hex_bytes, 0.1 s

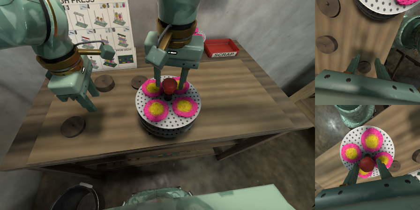R 33 246 236, 0 100 0, -98 0 17, 51. L -184 285 207, 0 100 0, 13 0 -99, 44. Base. Head -7 56. Camera 430, 0 83 56, 100 0 0

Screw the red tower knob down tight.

7FA8018017FE81A5E588F8008008008008008009A3800800800800800
